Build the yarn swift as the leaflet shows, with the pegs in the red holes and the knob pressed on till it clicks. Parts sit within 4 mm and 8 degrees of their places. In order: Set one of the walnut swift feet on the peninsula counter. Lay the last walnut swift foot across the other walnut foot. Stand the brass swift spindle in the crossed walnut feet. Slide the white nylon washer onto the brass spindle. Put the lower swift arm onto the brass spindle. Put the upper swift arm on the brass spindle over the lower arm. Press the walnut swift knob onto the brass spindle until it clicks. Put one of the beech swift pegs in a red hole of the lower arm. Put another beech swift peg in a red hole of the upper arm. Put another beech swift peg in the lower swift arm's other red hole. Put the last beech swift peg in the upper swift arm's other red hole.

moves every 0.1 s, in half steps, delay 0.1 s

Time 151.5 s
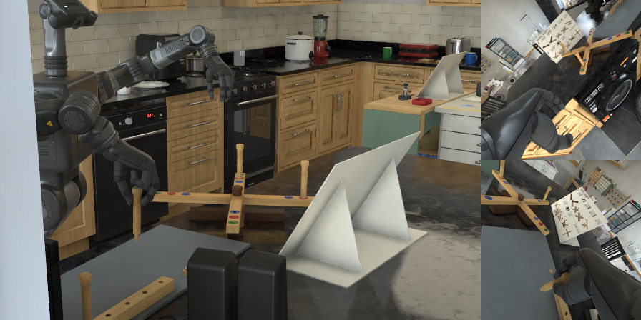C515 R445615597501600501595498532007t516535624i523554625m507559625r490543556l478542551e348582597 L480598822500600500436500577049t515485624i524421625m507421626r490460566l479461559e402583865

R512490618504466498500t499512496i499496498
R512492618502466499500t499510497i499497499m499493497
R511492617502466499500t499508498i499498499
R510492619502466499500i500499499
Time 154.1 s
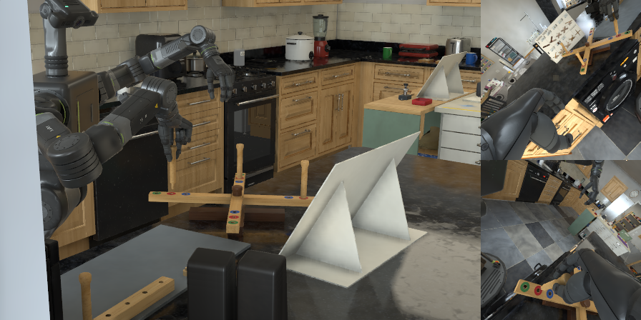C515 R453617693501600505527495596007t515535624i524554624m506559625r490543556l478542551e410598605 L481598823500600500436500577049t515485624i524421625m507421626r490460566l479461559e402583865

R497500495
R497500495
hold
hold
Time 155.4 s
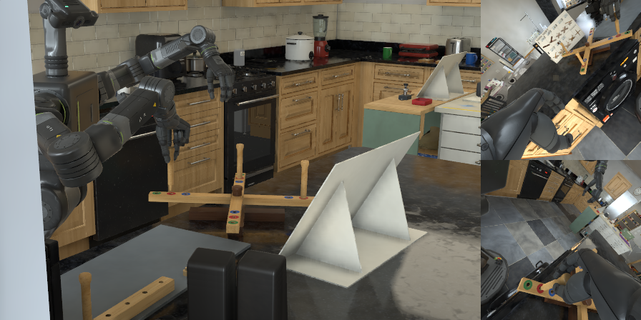C515 R452618692501600501527498596007t515535624i524554624m506559625r490543556l478542551e410597605 L481598823500600500436500577049t515485624i524421625m507421626r490460566l479461559e402583865

R499510498
R499510498
R499510498
R499510498
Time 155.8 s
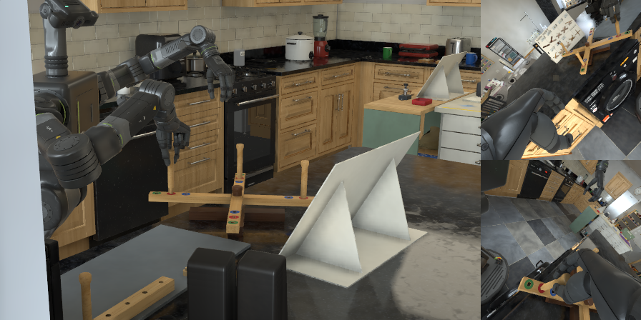C515 R452620692501600501527498596007t515535624i524554624m506559625r490543556l478542551e410598605 L481598823500600500436500577049t515485624i524421625m507421626r490460566l479461559e402583865

R499510498
R499512498
R499512498
R499510498
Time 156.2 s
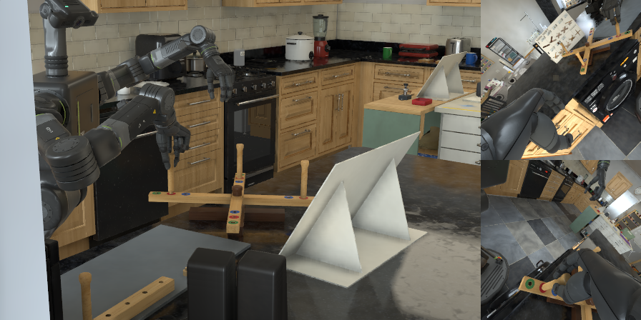C515 R452623692501600502527498596007t515535624i524554624m506559625r490543556l478542551e409599605 L481598823500600500436500577049t515485624i524421625m507421626r490460566l479461559e402583865

R499510498
R499510498
R499506498
R499502498
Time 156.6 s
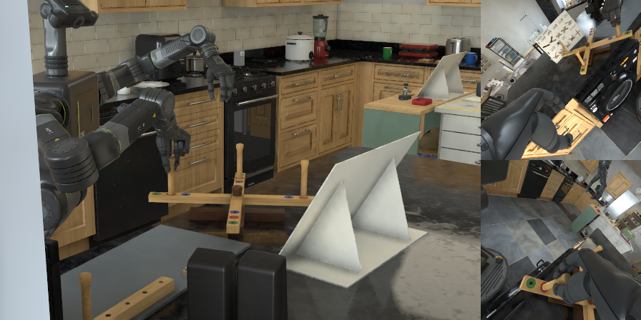C515 R452625692501600502527498596007t515535624i524554624m506559625r490543556l478542551e409600605 L481598823500600500436500577049t515485624i524421625m507421626r490460566l479461559e402583865

hold
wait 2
Rt499505498m500495498
Rt500501500i500499500m500499500
Rt500499500i500501500m500501500
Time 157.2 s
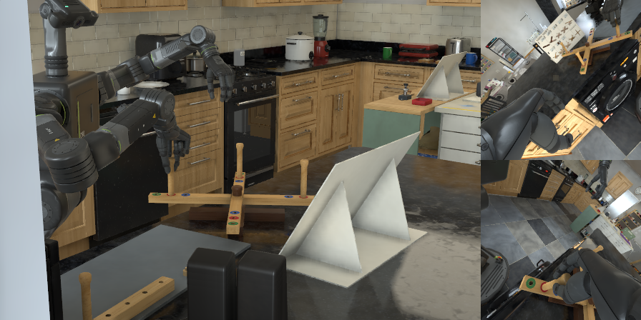C515 R452625692501600502527498596007t515535624i524554624m506559625r490543556l478542551e408600605 L481598823500600500436500577049t515485624i524421625m507421626r490460566l479461559e402583865

Rt500499500i500502500m500502500
Rt500498500i500503500m500502500
Rt500498500i500503500m500503500
Rt500494500i500508501m500506500r500499502l500499501
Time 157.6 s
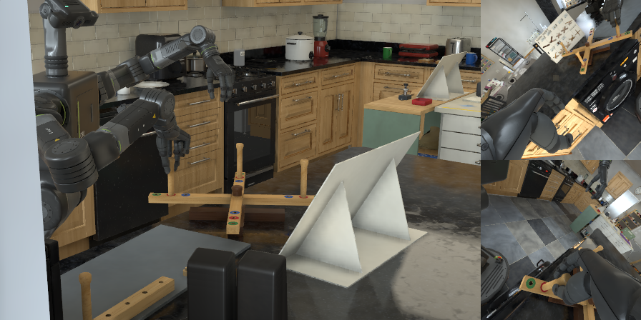C515 R452625692501600502527498596011t515533624i524556624m506562625r490543556l478542551e408600605 L481598823500600500436500577049t515485624i524421625m507421626r490460566l479461559e402583865

Rt500492500i500511501m500507500r501497503l501498505
Rr500498506l501499503
Ri500506500r500499504l501499505
Rr500500503l501499504
